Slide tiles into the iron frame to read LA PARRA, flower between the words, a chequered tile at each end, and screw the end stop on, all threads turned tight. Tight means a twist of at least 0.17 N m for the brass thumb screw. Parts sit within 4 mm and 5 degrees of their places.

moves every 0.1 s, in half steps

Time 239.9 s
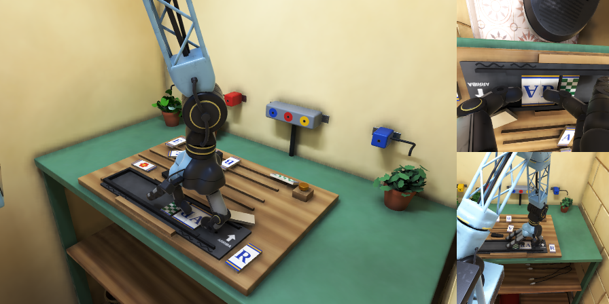C527 R483620402491599508424488564036t500469658i530622660m500528660r470624658e450444381

R502486498r500501499
R502482498i500502498
R500482498500502500500
R500484500500512500500
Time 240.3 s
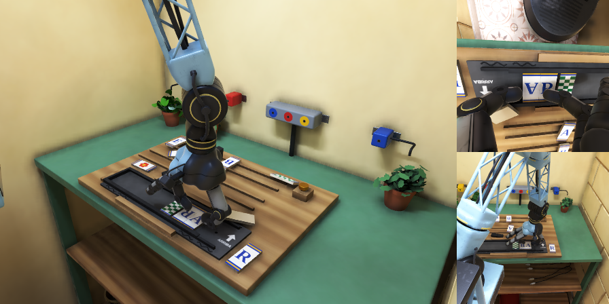C527 R484616401491599508425488565036t500469658i530624657m500528660r470624657e448442380

R502486500500526498500
R504490497500548498500
R503496495498566498500
R505500495498582500500
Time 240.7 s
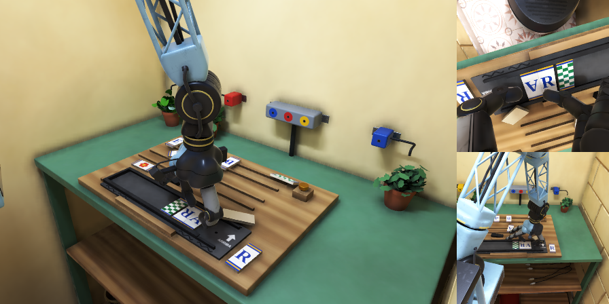C527 R484615401496599509454490588036t500469658i530624657m500528660r470625657e445440382

R503500495498592500500
R505500493498596498500e484494542
R505500495496596499500
R506500497496596501500
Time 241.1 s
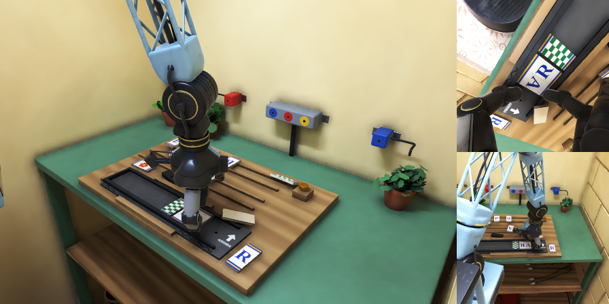C527 R485615400502600509521491597036t500469658i530624657m500528660r470625657e442439390

R506500497498598500500
R505498495498598500500
R505498495496596503500
R506500497496596503500
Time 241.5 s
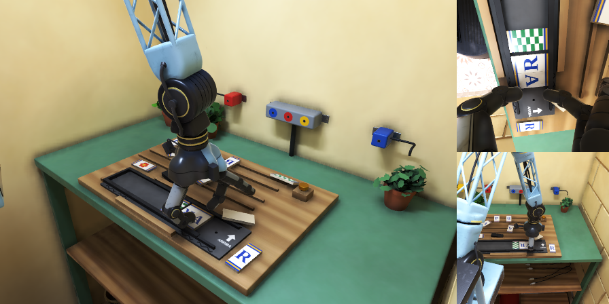C527 R487615399505600504579493561036t500469658i530624657m500528660r470625657e439439401

R507500497498596502500e483516581
R507500497498596502500e481518583
R507500497498596502500e483522581
R505502495498596502500e484526576
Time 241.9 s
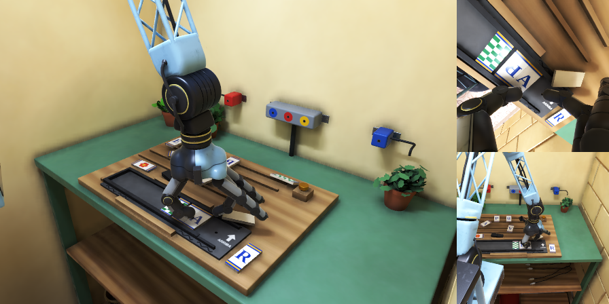C527 R488615398505600500600495496036t500469658i530624657m500528660r470625657e436443416

R505502495498594502500
R507504497500584502500
R506506497500570502500
R503510495500548502500
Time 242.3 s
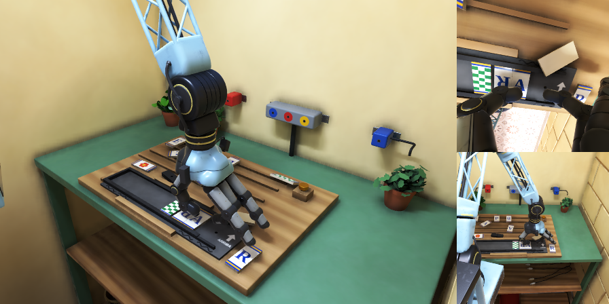C527 R489616397503600498582497443036t500469658i530624657m500528660r470625657e435448429

R502514500500530502500
R502510500500514500500
hold
hold
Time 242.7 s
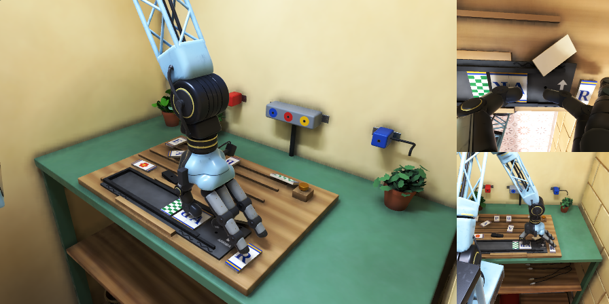C527 R489617397502600498576497435036t500469658i530624657m500528660r470625657e436451431

R498500500
hold
R500506500
R500510500
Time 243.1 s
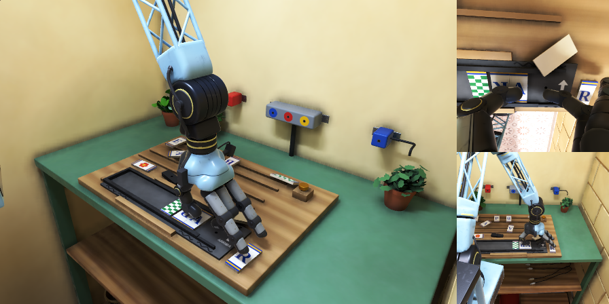C527 R489618397502600498576497435036t500469658i530624657m500528660r470625657e436451431

R500512502
R500508500
R502504498
R507502493
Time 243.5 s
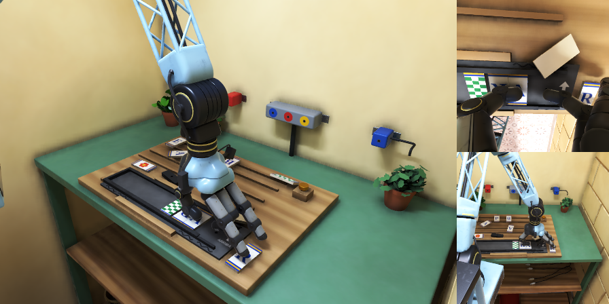C527 R489619397502600498576497435036t500469658i530624657m500528660r470625657e438452431

R516502487t500501500e510508500
R523502481e516512499
R532502474e521514494
R538500466e526514489
